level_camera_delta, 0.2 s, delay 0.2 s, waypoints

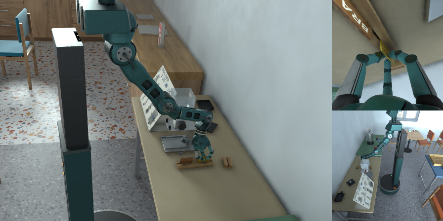R 296 1061 1316, 33 94 8, 67 -30 68, 11, tips 0 -13 153, 10 6 153, -14 8 153. Base. Camera 1114, 4 51 86, 100 -8 0

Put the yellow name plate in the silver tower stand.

R500499500500501500490t500501500i498499499m507496499 B500500500
